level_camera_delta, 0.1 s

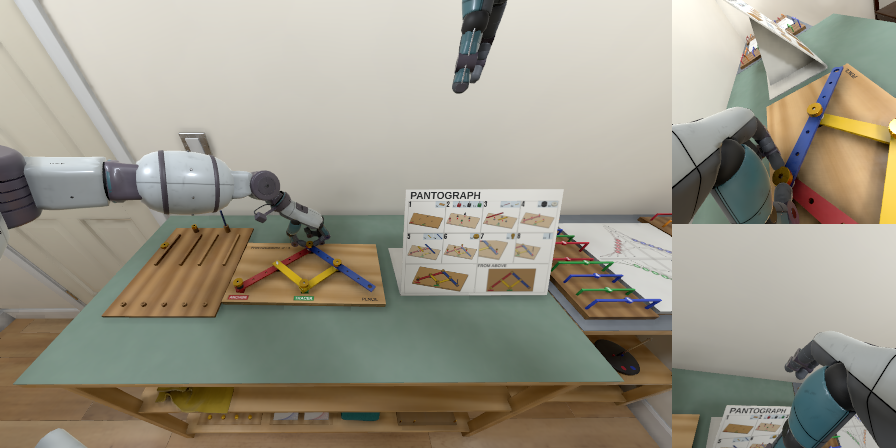R 208 42 434, 0 100 0, 45 0 89, 119, tips 21 -14 152, 30 130 154, 6 130 155. L -87 530 536, 0 100 -2, -99 0 -14, 9, tips 24 -37 132, 26 -78 135, 9 -54 89. Base. Camera 571, 0 63 77, 100 0 0

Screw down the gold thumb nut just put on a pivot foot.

R500501501500500500500t500500500i500500500m500500500 L502502500501537501491t501493498i501506498m500500496 B500500500
